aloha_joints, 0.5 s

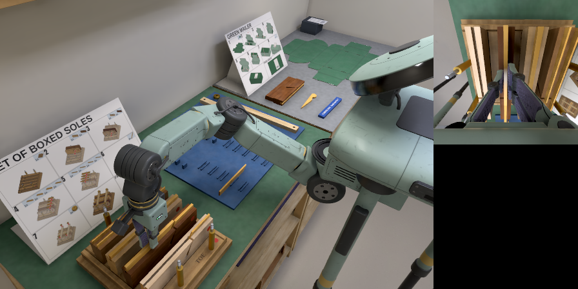R joints -19 118 -82 76 -64 103 10, 479 485 142, 0 0 -100, 100 1 0, 6. Torso joints 601. Base. Camera 92 779 831, 44 -63 -64, -80 -59 3
[-0.339, 2.059, -1.438, 1.332, -1.117, 1.797, 0.175, 0.05, 0.601, 0.000, 0.000, 0.000]

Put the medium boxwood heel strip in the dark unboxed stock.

[-0.333, 2.049, -1.442, 1.353, -1.123, 1.781, 0.183, 0.00, 0.601, 0.000, 0.000, 0.000]
